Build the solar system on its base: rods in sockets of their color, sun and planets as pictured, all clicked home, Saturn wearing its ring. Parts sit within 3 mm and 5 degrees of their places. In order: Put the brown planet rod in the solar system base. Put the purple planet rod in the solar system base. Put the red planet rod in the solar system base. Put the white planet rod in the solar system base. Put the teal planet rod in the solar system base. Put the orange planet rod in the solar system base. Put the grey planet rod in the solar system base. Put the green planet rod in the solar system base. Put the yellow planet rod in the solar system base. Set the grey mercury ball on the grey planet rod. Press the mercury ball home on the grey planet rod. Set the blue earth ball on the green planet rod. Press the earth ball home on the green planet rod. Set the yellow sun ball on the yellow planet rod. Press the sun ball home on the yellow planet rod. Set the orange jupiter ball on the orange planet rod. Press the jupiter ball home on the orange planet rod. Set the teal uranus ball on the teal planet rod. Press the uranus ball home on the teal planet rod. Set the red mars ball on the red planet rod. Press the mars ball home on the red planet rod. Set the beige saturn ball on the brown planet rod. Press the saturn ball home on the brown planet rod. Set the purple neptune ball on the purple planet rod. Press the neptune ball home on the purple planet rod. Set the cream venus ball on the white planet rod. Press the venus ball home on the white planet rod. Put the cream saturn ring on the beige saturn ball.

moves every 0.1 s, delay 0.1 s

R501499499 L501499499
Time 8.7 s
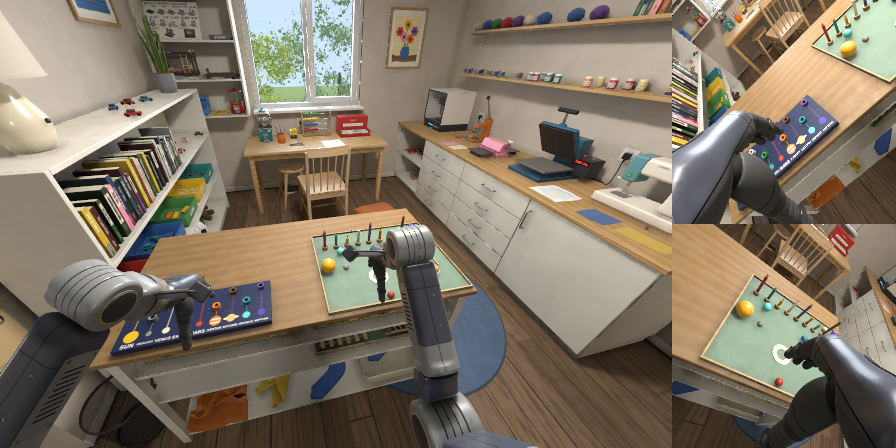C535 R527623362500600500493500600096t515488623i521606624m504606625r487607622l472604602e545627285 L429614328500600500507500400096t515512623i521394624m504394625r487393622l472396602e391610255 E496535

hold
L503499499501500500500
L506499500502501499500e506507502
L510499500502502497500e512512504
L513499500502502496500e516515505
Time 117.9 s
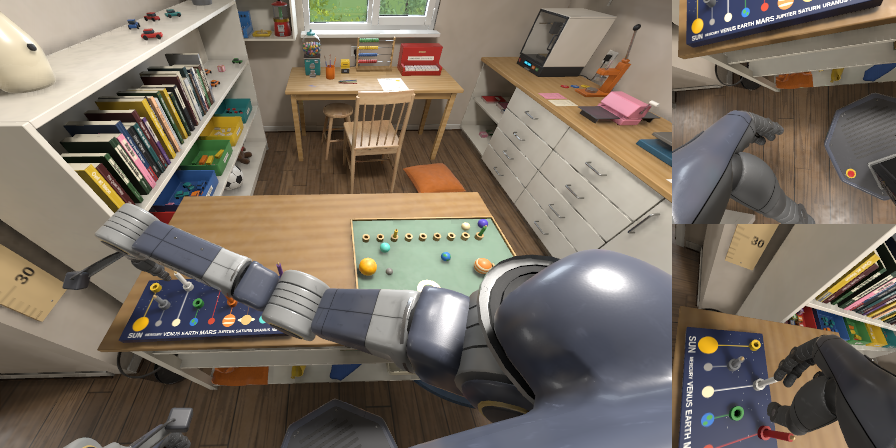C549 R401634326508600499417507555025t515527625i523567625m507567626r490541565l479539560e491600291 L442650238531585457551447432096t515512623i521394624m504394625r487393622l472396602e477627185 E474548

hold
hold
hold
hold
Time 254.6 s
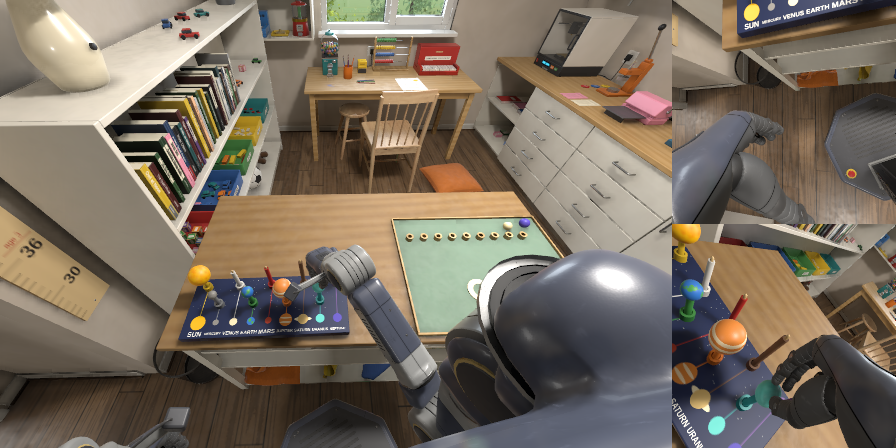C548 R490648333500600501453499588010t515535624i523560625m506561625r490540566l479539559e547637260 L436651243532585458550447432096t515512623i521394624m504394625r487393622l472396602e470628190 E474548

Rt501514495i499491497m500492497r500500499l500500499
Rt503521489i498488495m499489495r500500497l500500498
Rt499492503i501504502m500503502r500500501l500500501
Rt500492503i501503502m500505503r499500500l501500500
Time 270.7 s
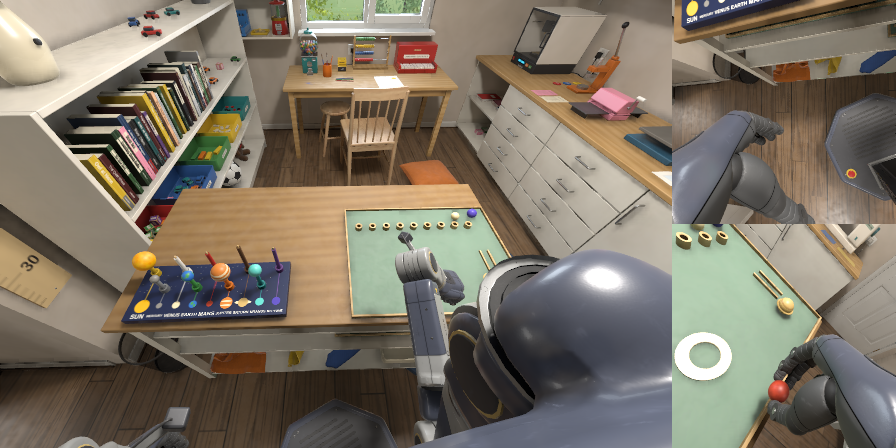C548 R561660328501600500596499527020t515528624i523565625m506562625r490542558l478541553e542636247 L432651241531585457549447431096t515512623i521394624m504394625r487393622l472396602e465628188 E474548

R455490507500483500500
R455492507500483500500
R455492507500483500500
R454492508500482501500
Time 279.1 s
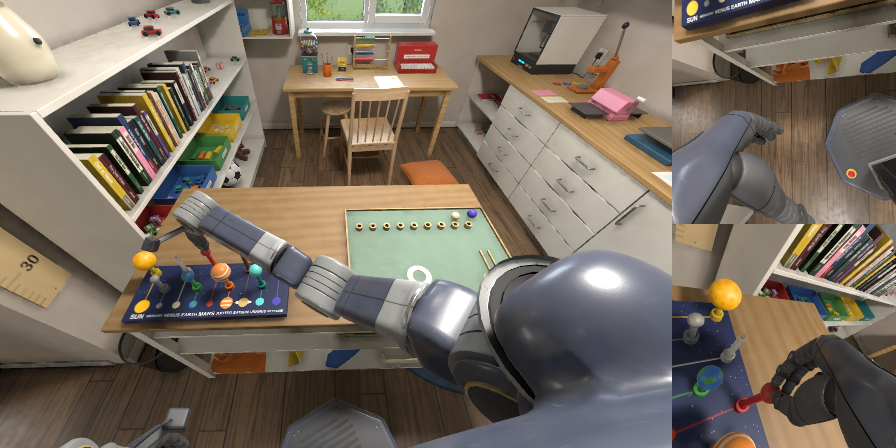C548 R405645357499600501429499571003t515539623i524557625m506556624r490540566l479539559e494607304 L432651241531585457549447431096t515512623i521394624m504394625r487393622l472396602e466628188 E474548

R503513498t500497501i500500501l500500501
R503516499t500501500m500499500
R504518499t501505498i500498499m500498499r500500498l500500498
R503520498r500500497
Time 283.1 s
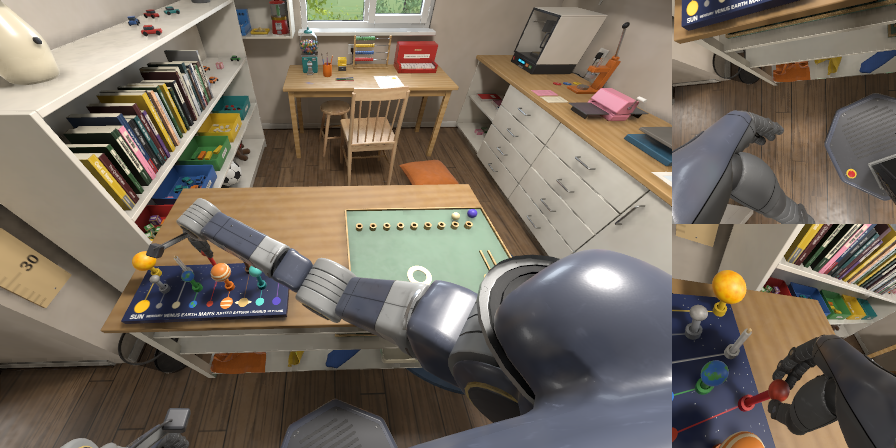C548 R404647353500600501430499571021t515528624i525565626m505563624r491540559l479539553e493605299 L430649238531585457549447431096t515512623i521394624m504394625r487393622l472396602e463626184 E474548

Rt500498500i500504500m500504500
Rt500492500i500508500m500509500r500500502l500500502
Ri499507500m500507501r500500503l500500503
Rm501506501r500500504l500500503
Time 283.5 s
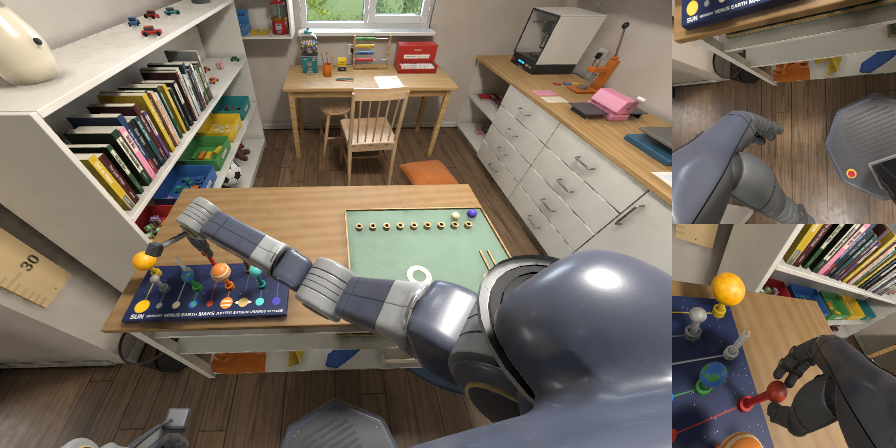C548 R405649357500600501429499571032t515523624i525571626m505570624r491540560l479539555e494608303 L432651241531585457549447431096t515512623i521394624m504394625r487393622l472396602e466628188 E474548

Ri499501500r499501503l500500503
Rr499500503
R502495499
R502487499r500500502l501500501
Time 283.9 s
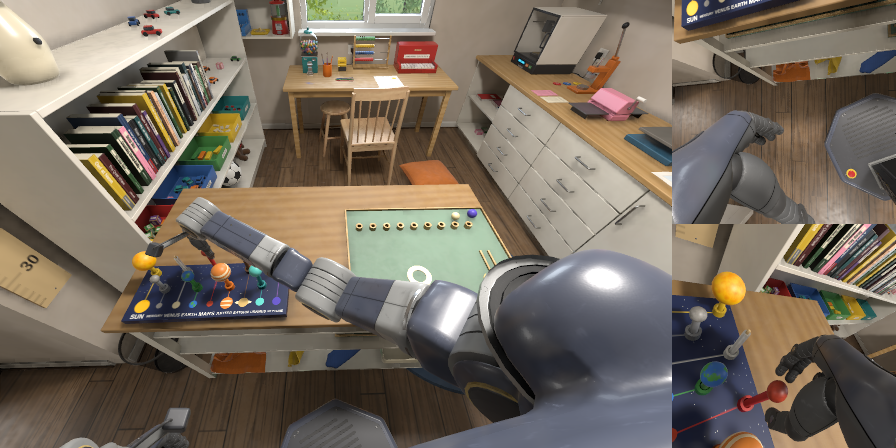C548 R405649356500600501429499571039t515520624i524574626m506573625r490540565l478539559e494608303 L432651241531585457549447431096t515512623i521394624m504394625r487393622l472396602e466628188 E474548

R507477499500502500500
R517467499500506500500
R530470498500511500500
R541484498500515500500
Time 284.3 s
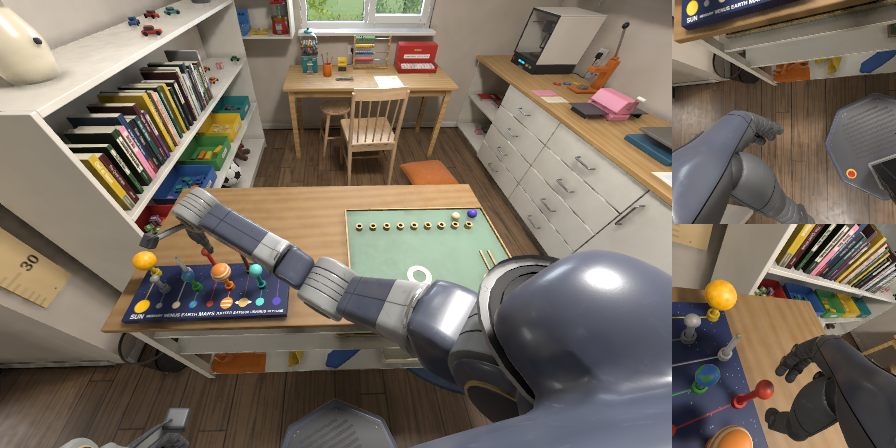C548 R410637356499600501434499575039t515520624i524574626m506573625r490540566l479539559e497610304 L432651241531585457549447431096t515512623i521394624m504394625r487393622l472396602e466628188 E474548

R547497498499517500500t500492500i500508500m500509500
R548504498499518500500t500490500i500510500m500511500
R548508498500518499500i500509500
R548509499500518499500
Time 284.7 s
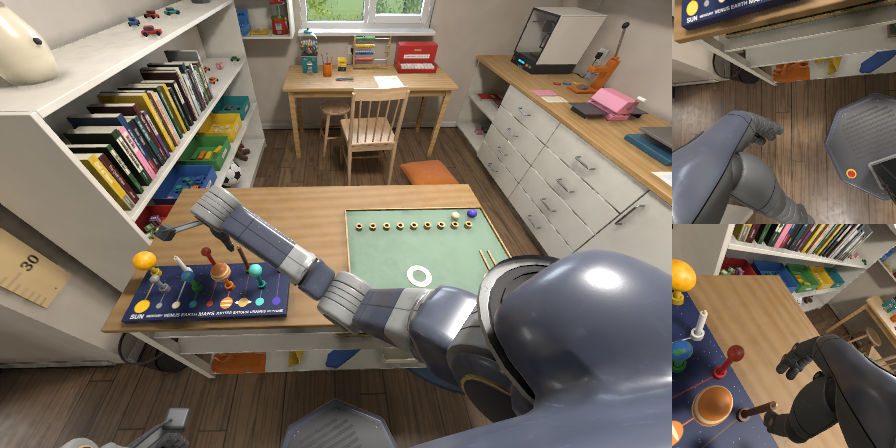C548 R430636355499600501456499590055t515512624i524581626m506582625r490540566l479539559e507621299 L432651241531585457549447431096t515512623i521394624m504394625r487393622l472396602e466628188 E474548

R548508498499518500500
R549508498499518500500
R548508498500518499500e522514488
R548508498500518499500
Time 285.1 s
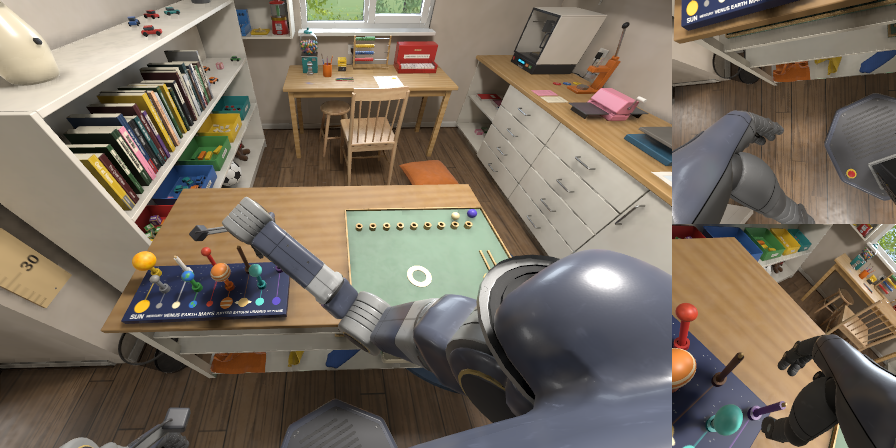C548 R451640354499600500481499598059t515510624i524584626m506584625r490540566l479539559e517628293 L432651241531585457549447431096t515512623i521394624m504394625r487393622l472396602e466628188 E474548

R548508498500518499500
R547508498500518499500
R547508498499518500500
R548508498499518500500
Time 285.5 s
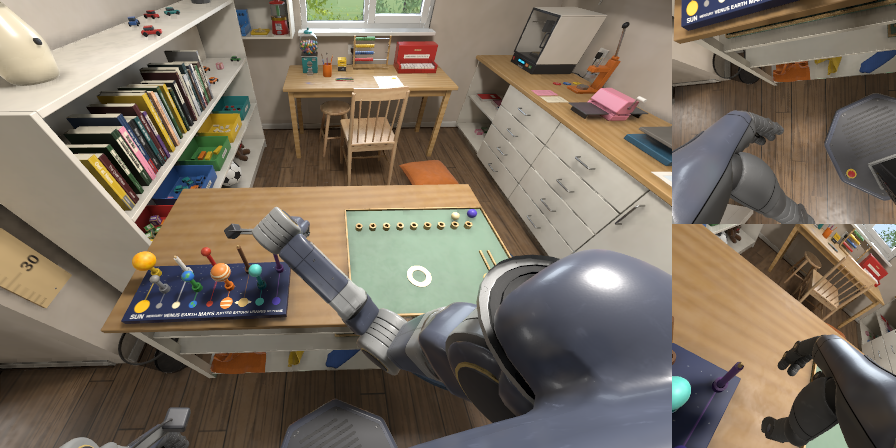C548 R472644354499600501509499600059t515510624i524584626m506584625r490540566l479539559e525633285 L432651241531585457549447431096t515512623i521394624m504394625r487393622l472396602e466628188 E474548

R547507498500518499500
R547507498500518499500
R546507498500518500500
R546508498500518500500
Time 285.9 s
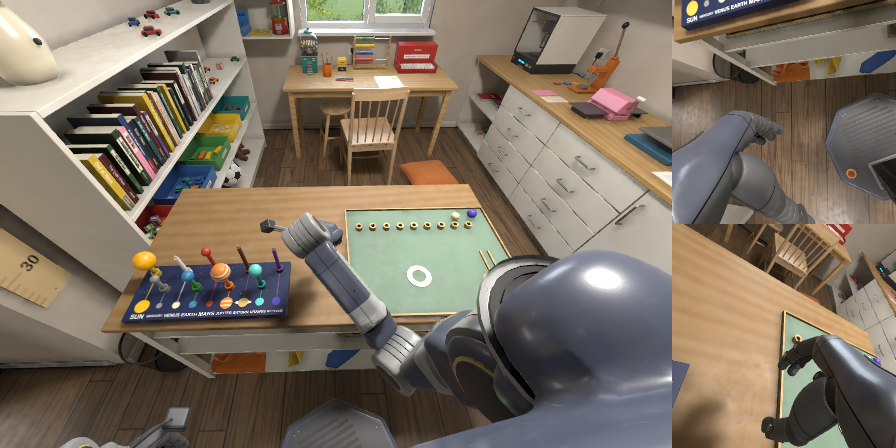C548 R493647353499600500537500593059t515510624i524584626m506584625r490540566l479539559e531636278 L432651241531585457549447431096t515512623i521394624m504394625r487393622l472396602e465628188 E474548

R547508499500517499500
R547507498500517499500
R546507498500518500500
R546507498500518500500
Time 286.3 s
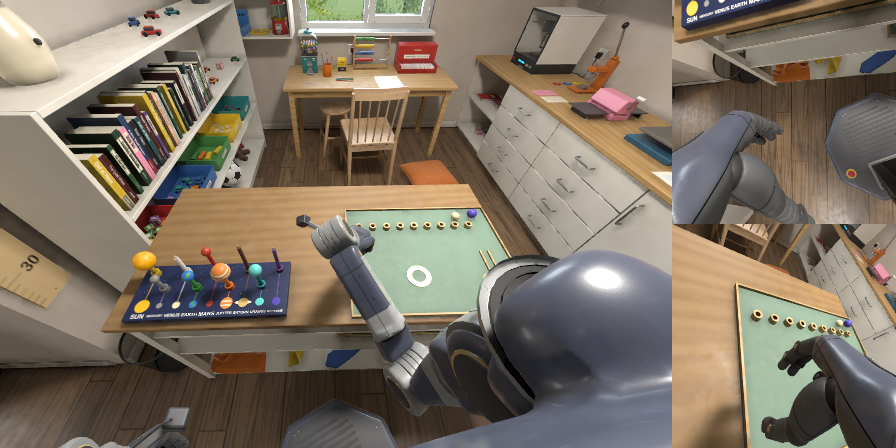C548 R514651352499600501560500580059t515510624i524584626m506584625r490540566l479539559e535637272 L432651241531585457549447431096t515512623i521394624m504394625r487393622l472396602e465628188 E474548

R547507498500518500500
R546507498500517500500
R546507498500517499500
R546507498500518499500
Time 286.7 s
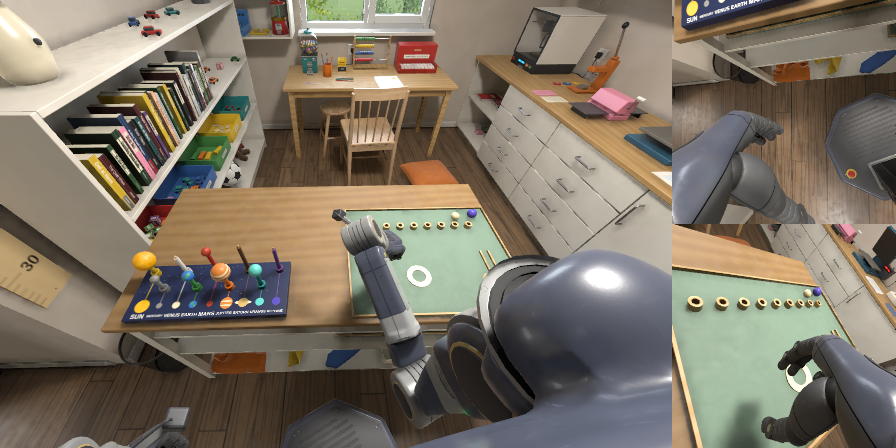C548 R534654351499600501580500560059t515510624i524584626m506584625r490540566l479539559e537638268 L432651241531585457549447431096t515512623i521394624m504394625r487393622l472396602e465628188 E474548

R546507498500518500500
R547507498500517500500
R547507498500517500500
R546507497500518500500
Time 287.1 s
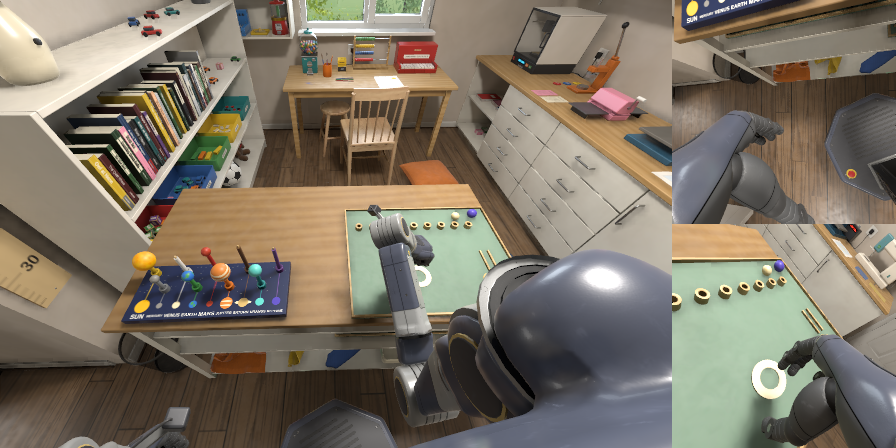C548 R555657351499600501593501536059t515510624i524584626m506584625r490540566l479539559e537637269 L432651241531585457549447431096t515512623i521394624m504394625r487393622l472396602e465628188 E474548

R546507498500518499500
R546507498500518499500
R546506498500518500500
R546507498500517500500
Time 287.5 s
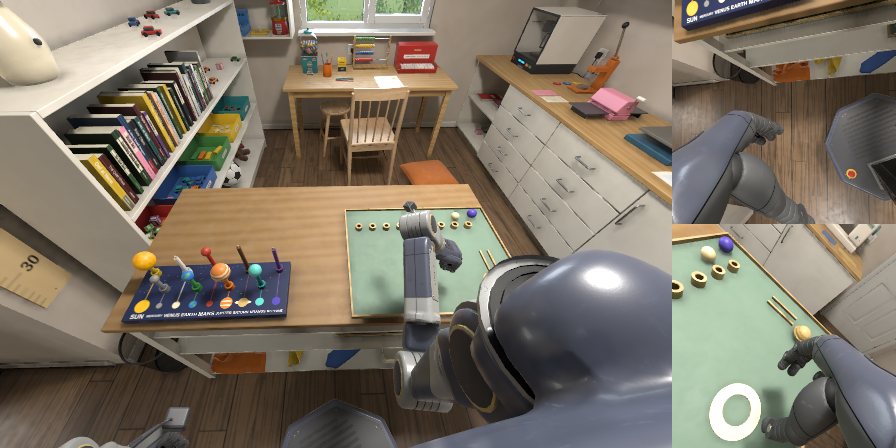C548 R576661350499600500600501509059t515510624i524584626m506584625r490540566l479539559e537637276 L432651241531585457549447431096t515512623i521394624m504394625r487393622l472396602e465628188 E474548

R546507498500517499500
R546507497500518499500
R546507497500518500500
R546506497500517500500
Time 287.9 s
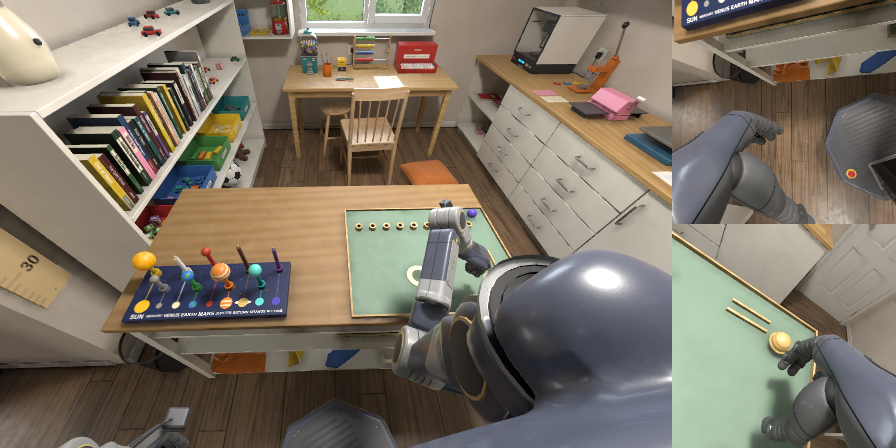C548 R597664349499600500598501481059t515510624i524584626m506584625r490540566l479539559e539634287 L432651241531585457549447431096t515512623i521394624m504394625r487393622l472396602e465628188 E474548

R546506498500517499500
R545506498500517499500
R537505498501514499500
R525503498501510499500
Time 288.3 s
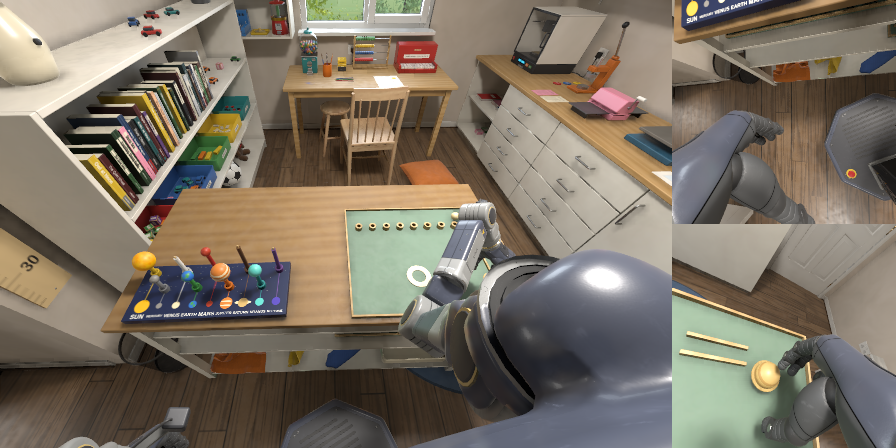C548 R617668348499600500590501457059t515510624i524584626m506584625r490540566l479539559e546628299 L432651241531585457549447431096t515512623i521394624m504394625r487393622l472396602e465628188 E474548

R514501498500506500500
hold
R500499499
hold
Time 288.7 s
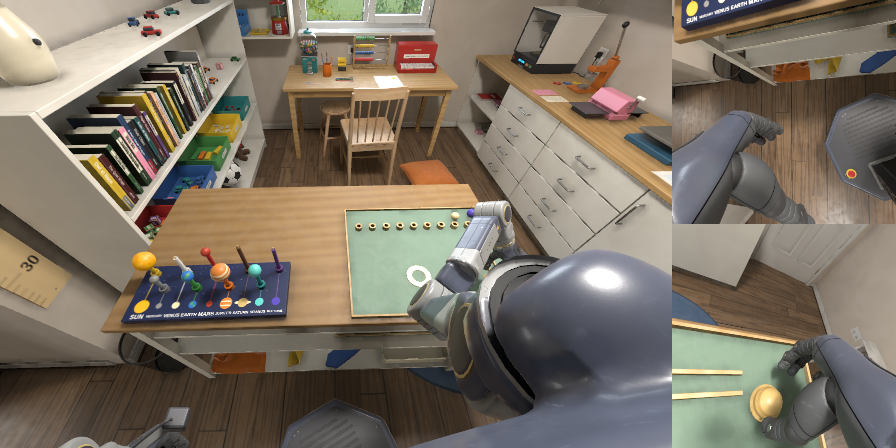C548 R622669348499600500587501450059t515510624i524584626m506584625r490540566l479539559e548626301 L431651241531585457549447431096t515512623i521394624m504394625r487393622l472396602e465628188 E474548

hold
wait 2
R498499498
hold
hold
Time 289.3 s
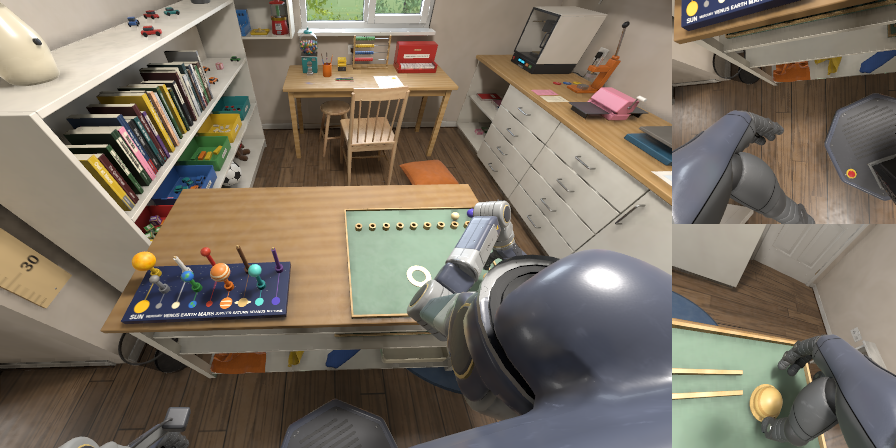C548 R622669348499600500587501450059t515510624i524584626m506584625r490540566l479539559e548627301 L431651241531585457549447431096t515512623i521394624m504394625r487393622l472396602e465628188 E474548

hold
R497503498500500499500
R495507498
R495511498
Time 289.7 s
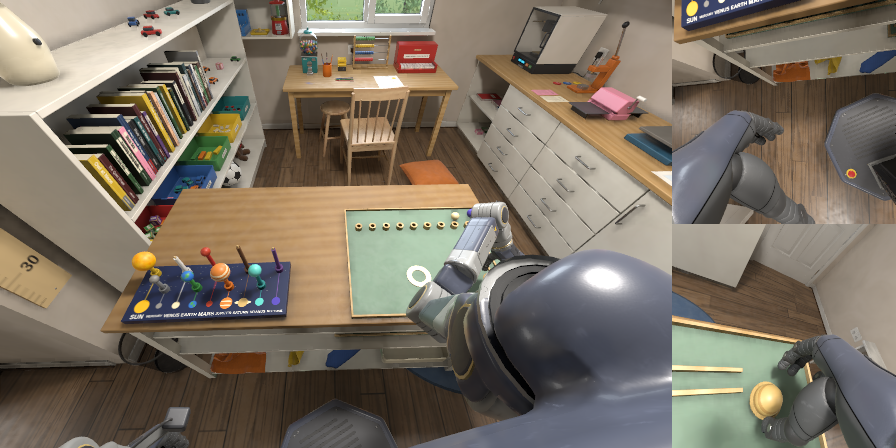C548 R621670348500600500587500450059t515510624i524584626m506584625r490540566l479539559e547627300 L431651241531585457549447431096t515512623i521394624m504394625r487393622l472396602e465628188 E474548

R496514498500501499500
R498513498
R500509499
R500504499
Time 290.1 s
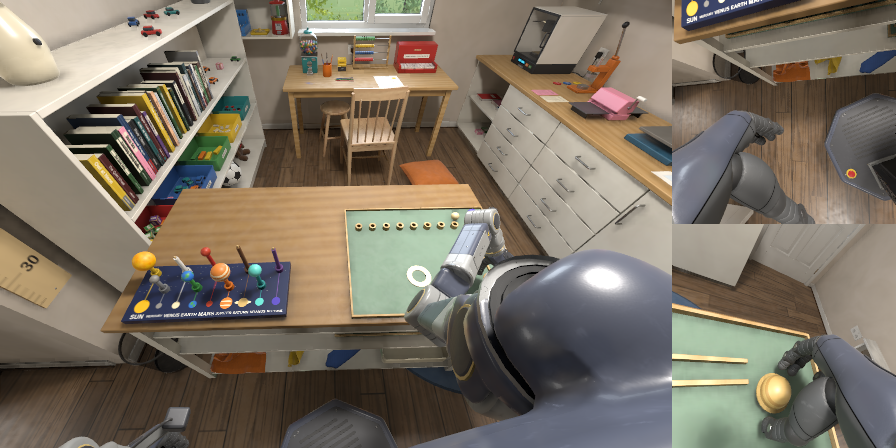C548 R620676347501600500586499449059t515510624i524584626m506584625r490540566l479539559e547628299 L431651241531585457549447431096t515512623i521394624m504394625r487393622l472396602e465628188 E474548

R500501499
hold
Rt500506500i500496500m500495500
hold
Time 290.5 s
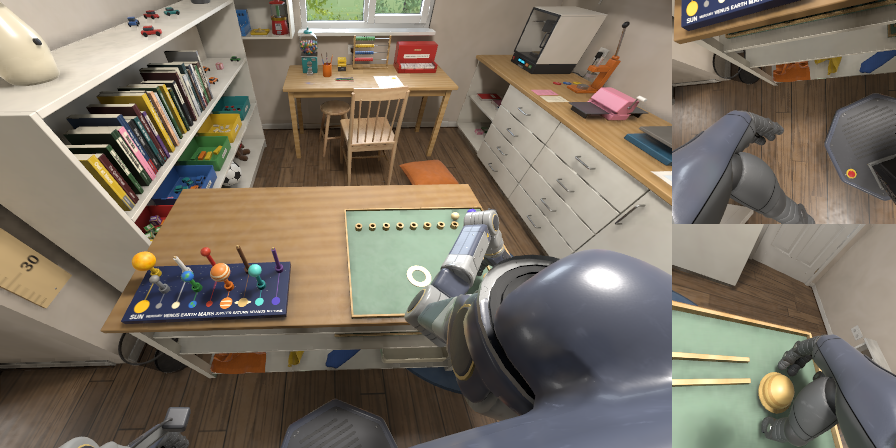C548 R620677348501600500586499449058t515511624i524583626m506583625r490540566l479539559e547628299 L431651241531585457549447431096t515512623i521394624m504394625r487393622l472396602e465628188 E474548

Rt500506500i500495500m500495500
Rt500504500i500495500m500495500
Rt500504500i500495500m500495500
Ri500494500m500495500
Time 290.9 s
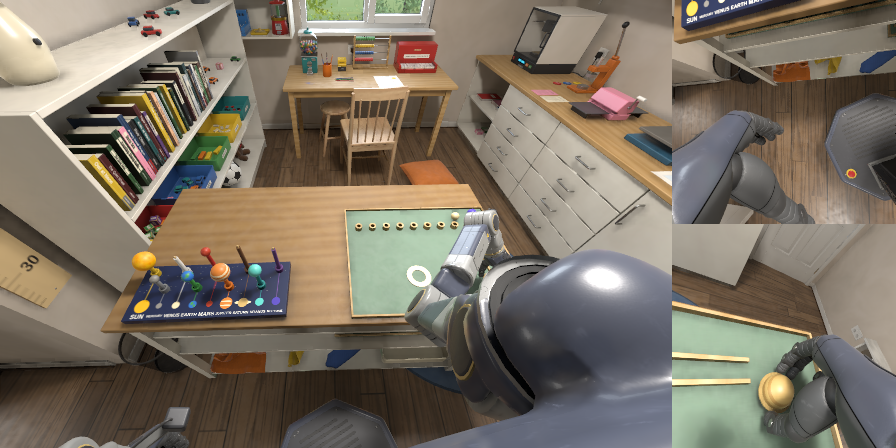C548 R620677348501600500586499449044t515517624i524577626m506576625r490540566l479539559e547628299 L431651241531585457549447431096t515512623i521394624m504394625r487393622l472396602e465628188 E474548

Rt500504500i500494500m500495500
Rt500499500i500500499m500495500
Rt501504499i500499499m500499499
Rt501508499i500497499m500499499r500500498l500500498
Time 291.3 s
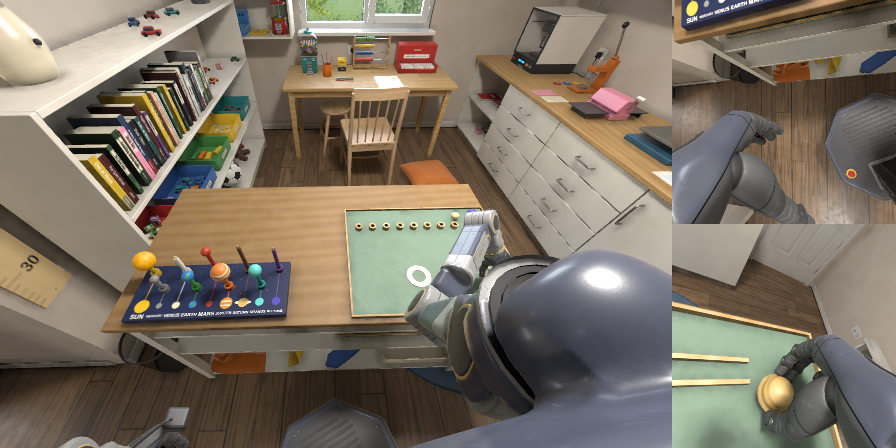C548 R620676348501600500586499449042t515517624i524574625m506573625r490540566l479539559e547628299 L431651241531585457549447431096t515512623i521394624m504394625r487393622l472396602e465628188 E474548

R499496499r500500497
R499490499i500496500m500497500l500500497
R500483499t500506499i499496500m500495499r500500497
R500476499t500507499i499495500m500494499r500500497l500500498
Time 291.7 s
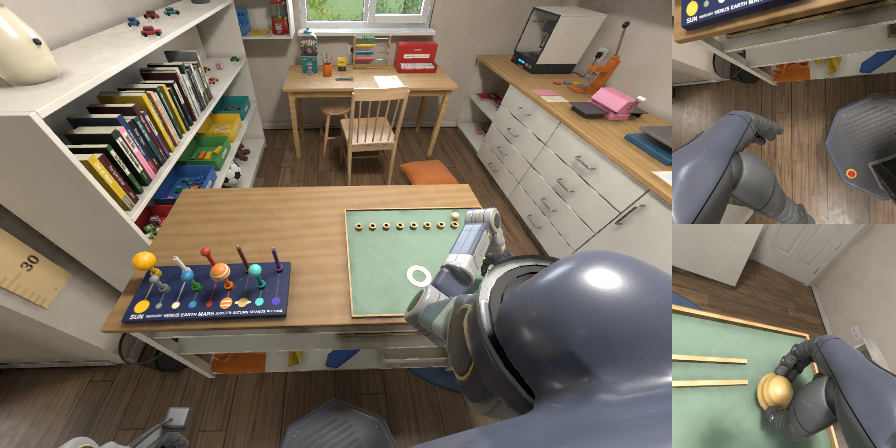C548 R620672347501600500586499449036t515521624i524572625m506573625r490540563l479539556e547628299 L431651241531585457549447431096t515512623i521394624m504394625r487393622l472396602e465628188 E474548

R500476499t500509498i499495499m500494498l501501498
R500480498t501511498i500494499m500493498r500500497l501501498
R499487498t501511498m500495499l501501498
R499494499r500501497l500500498
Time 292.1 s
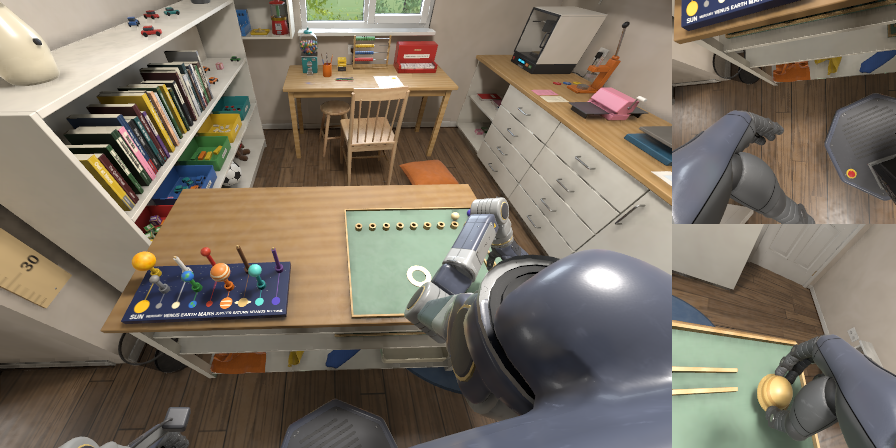C548 R620664347501600500586499449034t515522624i524571625m506571625r490540559l479540554e547627301 L431651241531585457549447431096t515512623i521394624m504394625r487393622l472396602e465628188 E474548

hold
Ri499494499r500501498l500501498
hold
R496498499500498500500
R490497499500495500500r499501499l500501499
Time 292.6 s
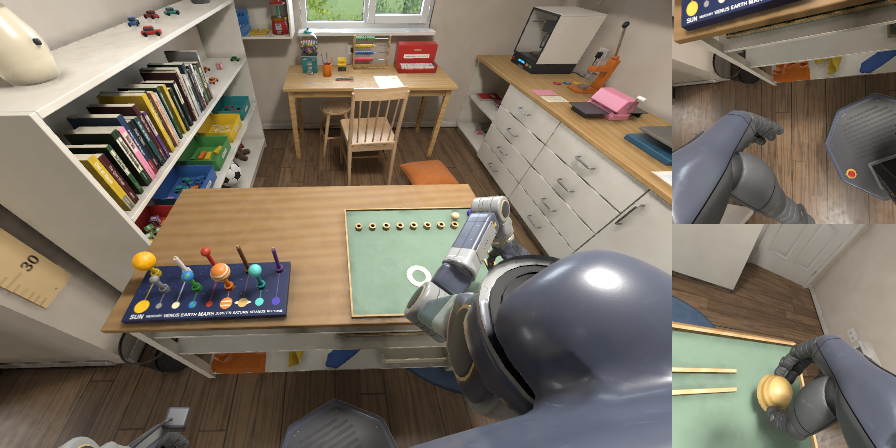C548 R620664347501600500586499450034t515522624i524571625m506571625r490541557l479541552e547627300 L431651241531585457549447431096t515512623i521394624m504394625r487393622l472396602e465628188 E474548

R479495499500491500500
R467492500501487500500
R459491500501484500500
R457490500500482500500
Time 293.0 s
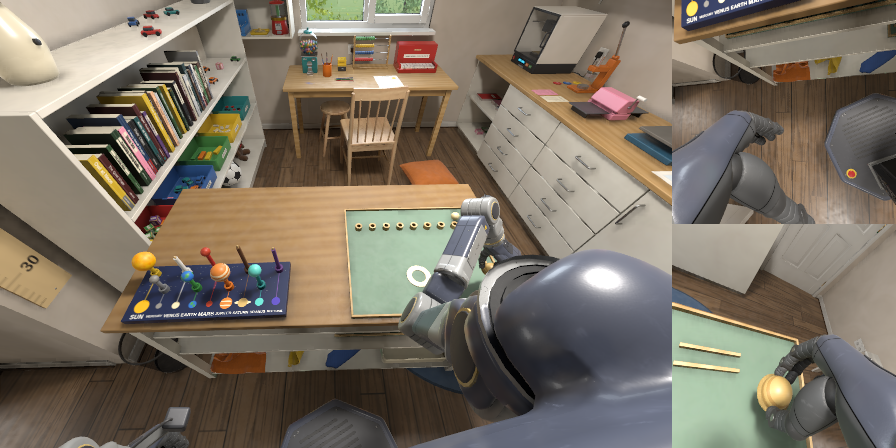C548 R608662348501600501593499464034t515522624i524571625m506571625r490542556l478542551e540632291 L431651241531585457549447431096t515512623i521394624m504394625r487393622l472396602e465628188 E474548

R457490500500482501500
R456491501500482501500
R457491501500482500500
R457491501500482500500
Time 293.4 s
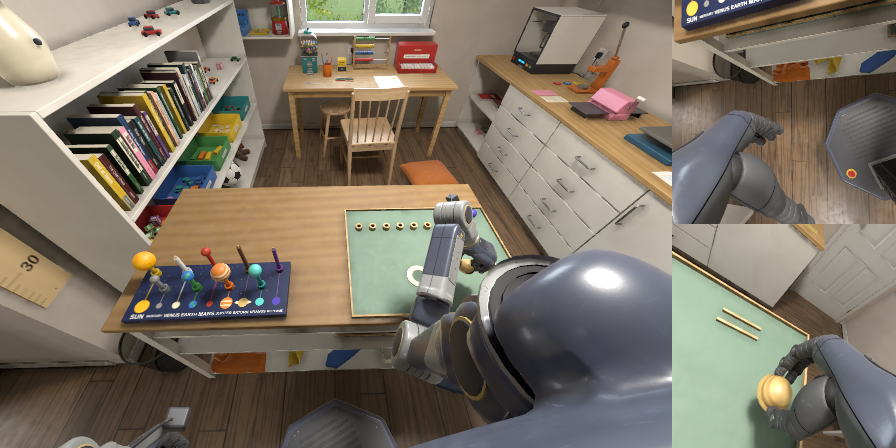C548 R589658349501600501600499492034t515522624i524571625m506571625r490542556l478542551e537636280 L432651241531585457549447431096t515512623i521394624m504394625r487393622l472396602e465628188 E474548

R457491500499482501500
R457491500500482500500
R457491501500482500500t502511498r500501500
R457491501500482501500
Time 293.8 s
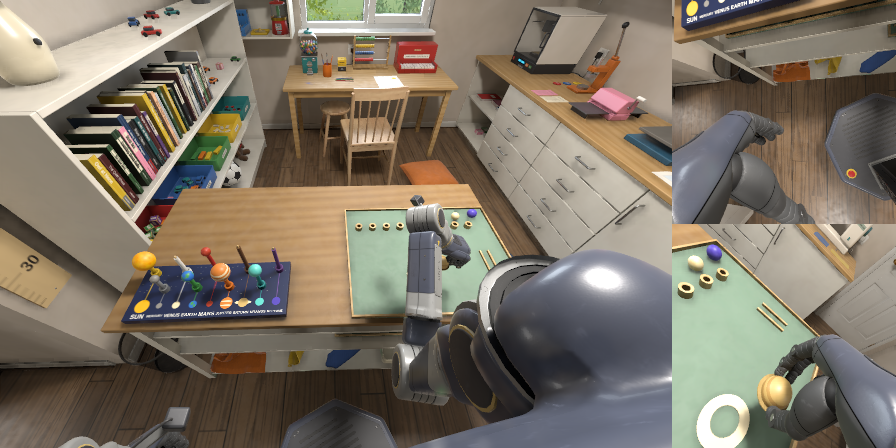C548 R570654350501600501598499520034t515522624i524571625m506571625r490542556l478542551e536637273 L432651241531585457549447431096t515512623i521394624m504394625r487393622l472396602e465628188 E474548

R457490501500482501500
R457491500500482500500
R457491501500482500500
R458491501500482501500
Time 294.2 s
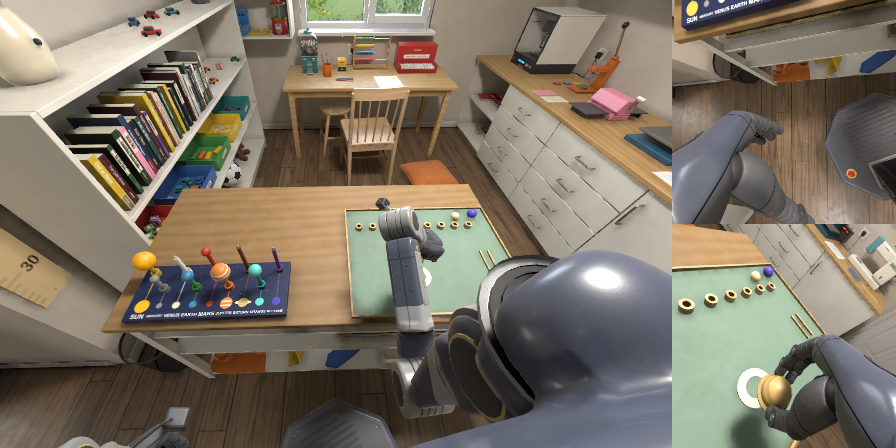C548 R550650351501600501588499547034t516522624i524571625m506571625r490543556l478542551e536637270 L432651241531585457549447431096t515512623i521394624m504394625r487393622l472396602e465628188 E474548

R458490501500482501500
R457491501500482500500
R457491501500481500500
R457491501500481501500
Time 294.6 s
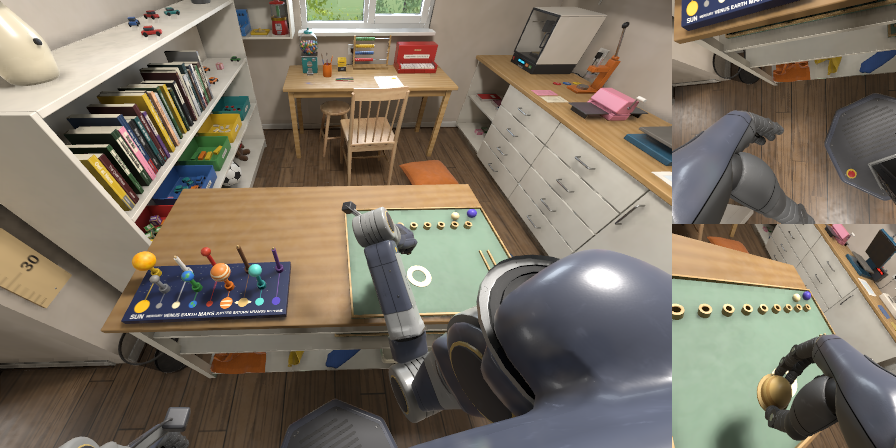C548 R531646352501600501572499570034t516522624i524571625m506571625r490543556l478542551e535637272 L432651241531585457549447431096t515512623i521394624m504394625r487393622l472396602e465628188 E474548

R457491500500482501500
R457491500500482500500
R458490501500482500500e495497515
R458490501500482501500
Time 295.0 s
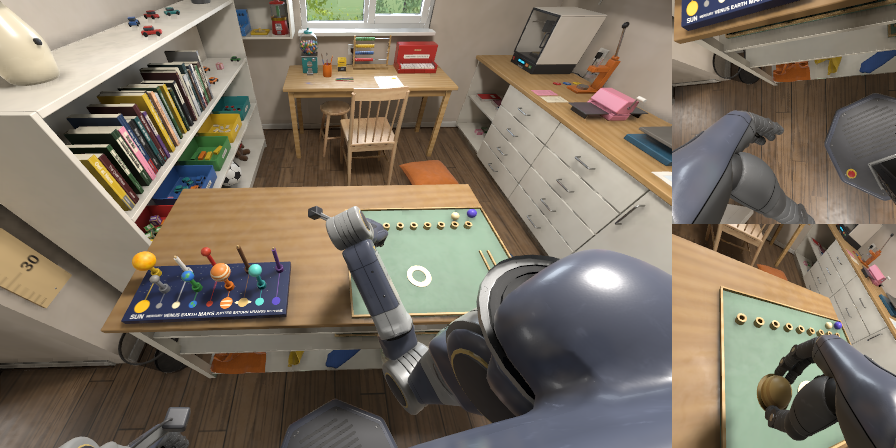C548 R511642353500600501549499587034t516522624i524571625m506571625r490543556l478542551e533636277 L432651241531585457549447431096t515512623i521394624m504394625r487393622l472396602e465628188 E474548

R458491501500482501500
R457491500500482500500
R458490500500482500500
R457491501500482501500
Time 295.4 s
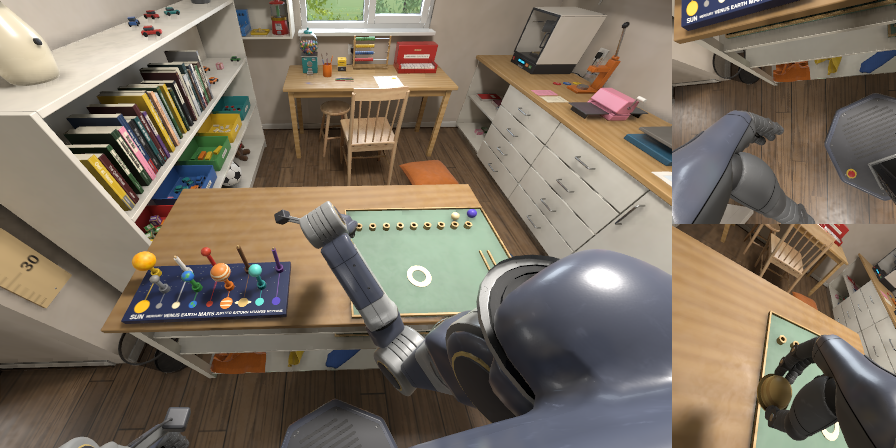C548 R492638353500600500523500597034t516522624i524571625m506571625r490543556l478542551e528634284 L432651241531585457549447431096t515512623i521394624m504394625r487393622l472396602e465628188 E474548

R457491501500482501500
R457490501500482500500
R457490501500482500500
R458490501500482501500
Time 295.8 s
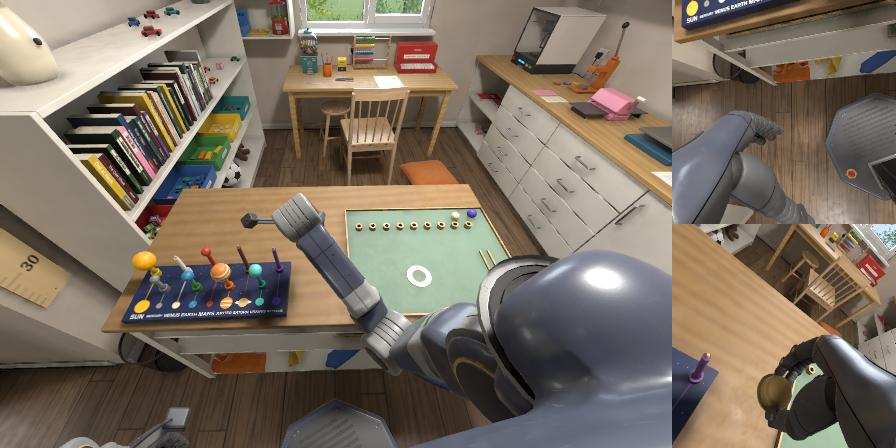C548 R472634354501600500495500600034t516522624i524571625m506571625r490543556l478542551e521630291 L432651241531585457549447431096t515512623i521394624m504394625r487393622l472396602e466628188 E474548

R458491501500482501500
R458491500501482501500
R458490500501482501500i499493498m500497499
R458490501500482501500
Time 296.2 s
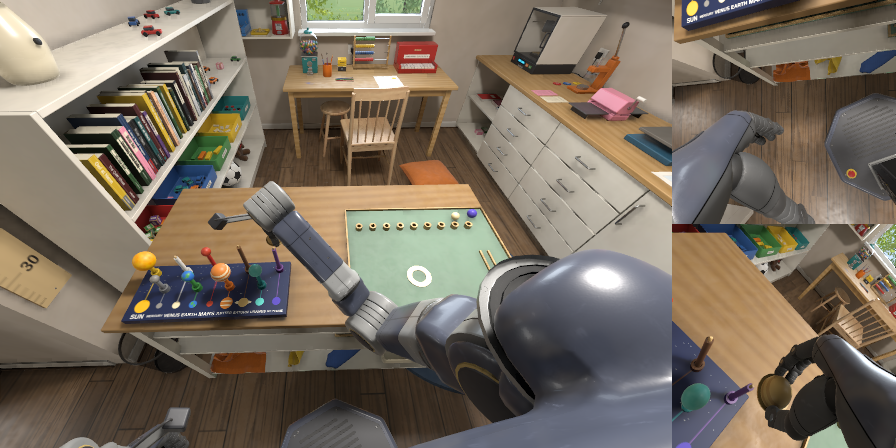C548 R453630355500600500467500594034t516522624i524571625m506571625r490543556l478542551e514625298 L432651241531585457549447431096t515512623i521394624m504394625r487393622l472396602e466628188 E474548

R458491501500482501500
R459491501500482500500
R466492501500485500500
R476494500500490501500
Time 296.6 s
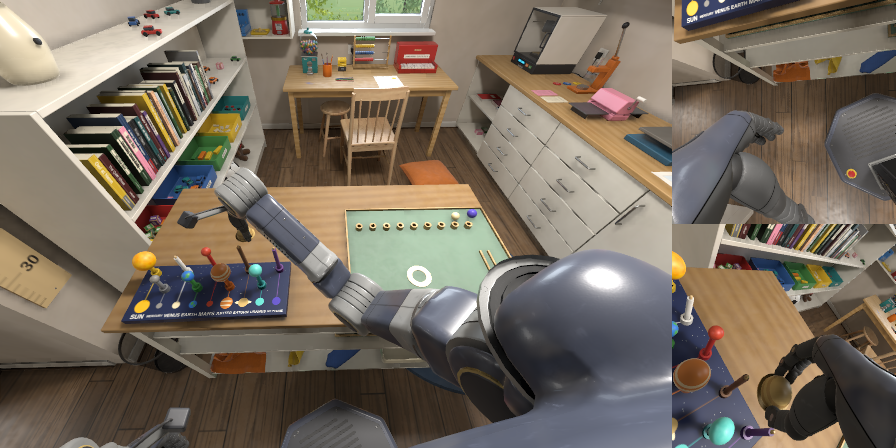C548 R434626356501600500442501582034t516522624i524571625m507571625r490543556l478542551e506616304 L432651241531585457549447431096t515512623i521394624m504394625r487393622l472396602e466628188 E474548

R487496500501494501500
Rt501509498i499494499m500498500
R501499499500500501500t501507499i499495499m500499500
hold
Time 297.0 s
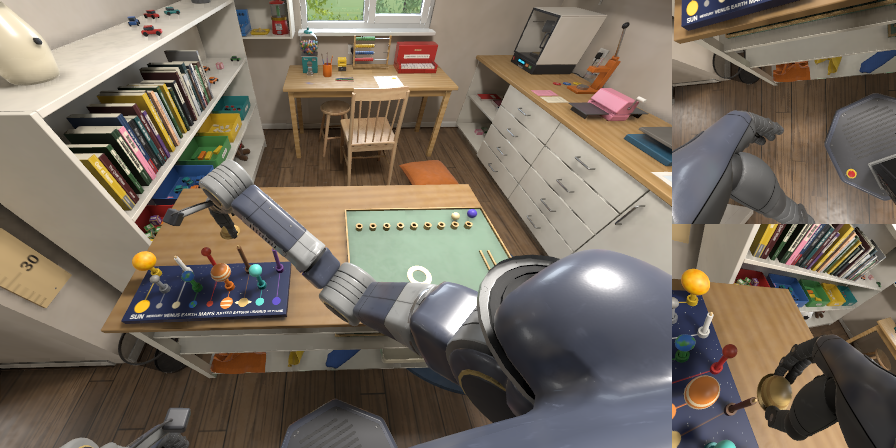C548 R429625356500600500436500577034t516522624i524571625m507571625r490543556l478542551e505615305 L432651241531585457549447431096t515512623i521394624m504394625r487393622l472396602e466628188 E474548

R501499500l500499500
R501502500
R501508501
R501515502
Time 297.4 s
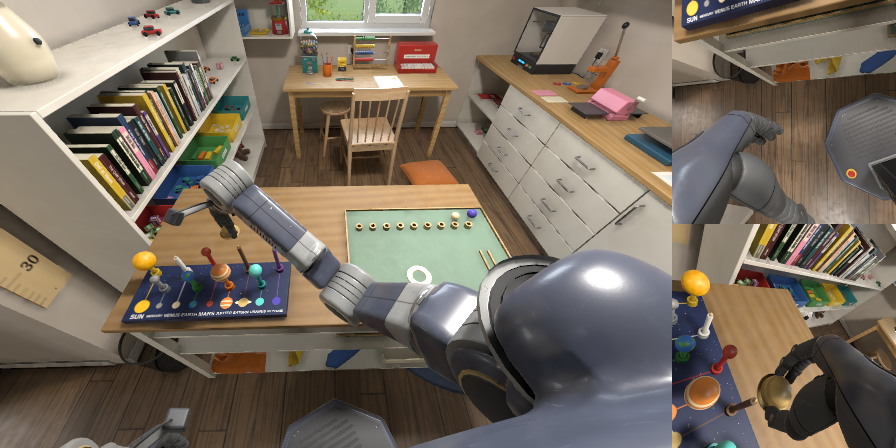C548 R429626356500600500436500577034t516522624i524571625m507571625r490543556l478541551e505616304 L432651241531585457549447431096t515512623i521394624m504394625r487393622l472396602e466628188 E474548

R501522502
R501523501
R501519501
R501514500
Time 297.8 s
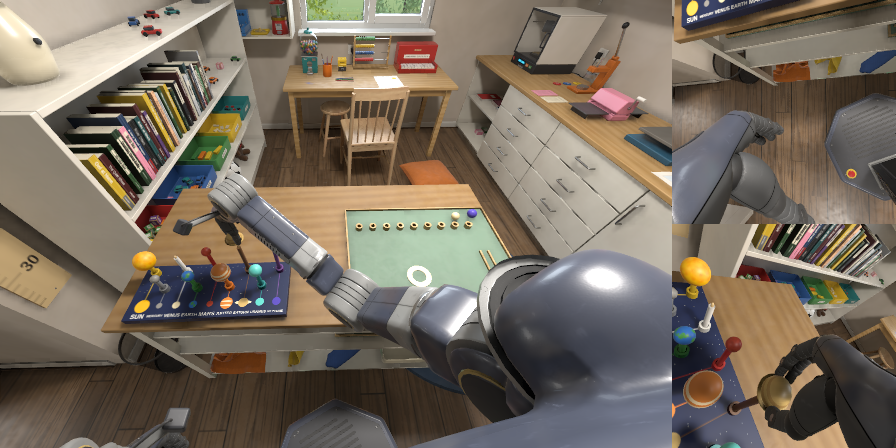C548 R429635357500600500436500577034t516522624i524571625m507571625r490543556l478541551e507618302 L432651241531585457549447431096t515512623i521394624m504394625r487393622l472396602e466628188 E474548

R501510499
R501506499
R501502499
Rt500509498m500498500
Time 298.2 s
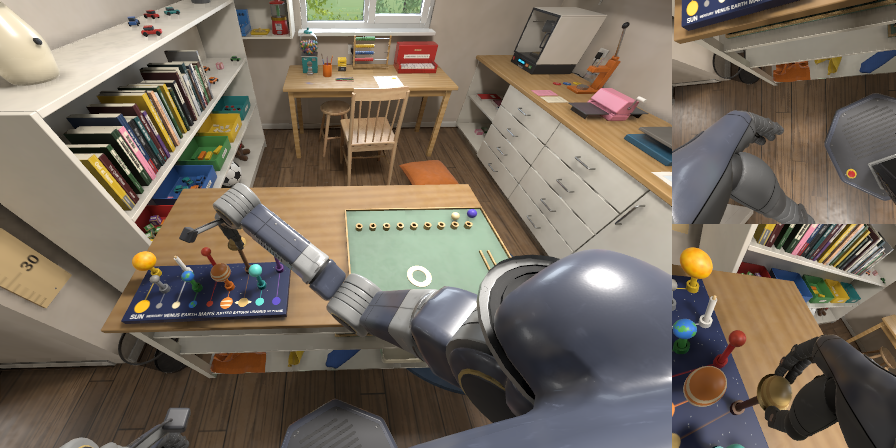C548 R429639358500600500437499577034t516522624i524571625m506571625r490543556l478541551e508619301 L432651241531585457549447431096t515512623i521394624m504394625r487393622l472396602e466628188 E474548

Rt500510498i499494499m500497500
Rt501511498i499493499
Rt501505500i500497500m500498500
Rt501500500i500500499m500499500
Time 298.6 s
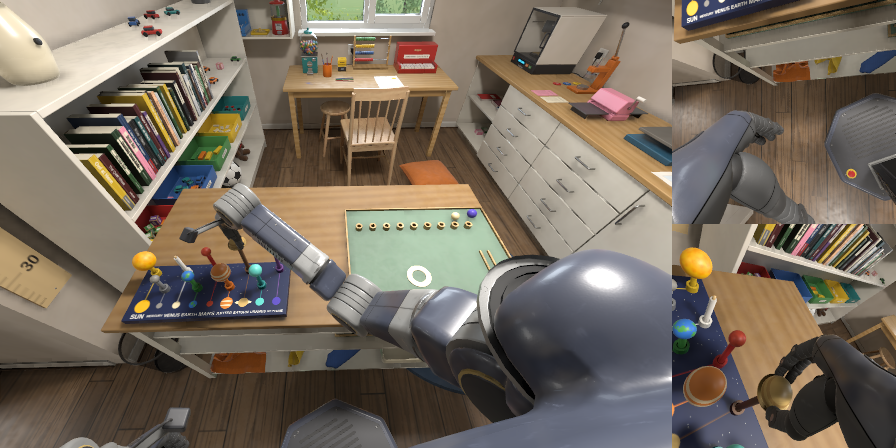C548 R429639358499600500437499577034t515522624i524571625m506571625r490543556l478541551e508619301 L432651241531585457549447431096t515512623i521394624m504394625r487393622l472396602e466628188 E474548

Rt500498500i500502500m500501500
Rt500497500i500503500m500503500
Rt500496500i500504500m500505500
R501501499
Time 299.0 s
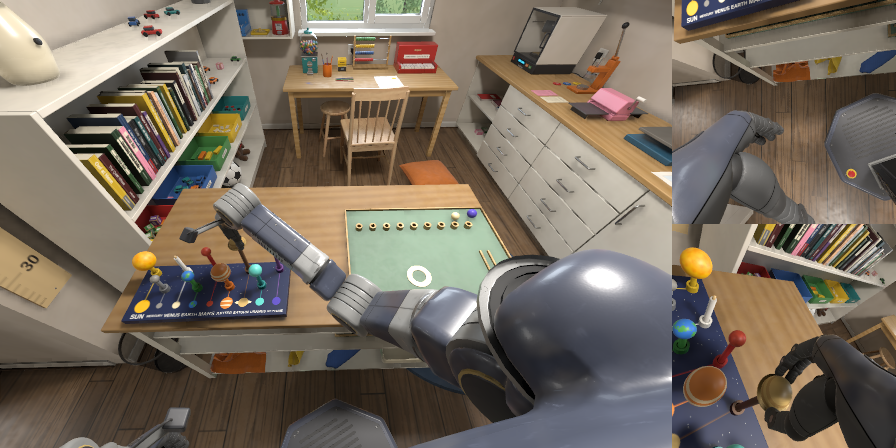C548 R429639358500600500437499577039t515519624i524574625m506572625r490543556l478541551e508620301 L432651241531585457549447431096t515512623i521394624m504394625r487393622l472396602e466628188 E474548

Rt500498500m500504500
hold
R501497499m500502501
R501491499
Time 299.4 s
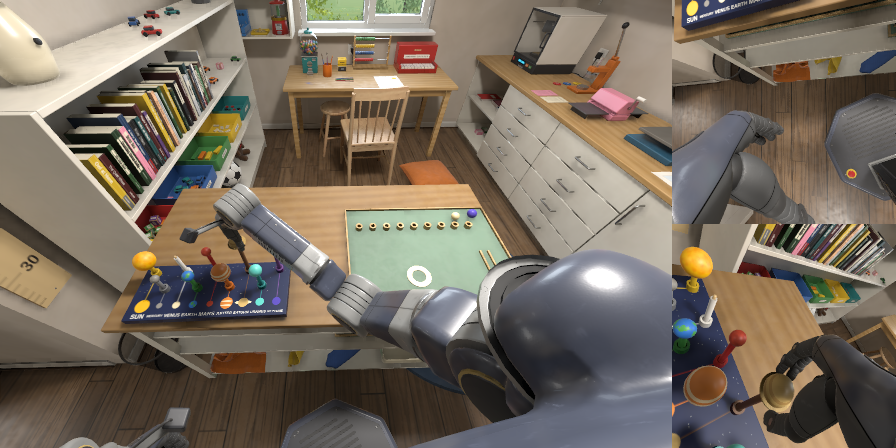C548 R429640358500600500437500577045t515517624i524576625m506576624r490543556l478541551e508619301 L432651241531585457549447431096t515512623i521394624m504394625r487393622l472396602e466628188 E474548

R501486499r500500501l500500501
R502485498r500499502l501499504
R502490497i500501500m500499500r500498506l501499503
R501495498r500499504l501498505
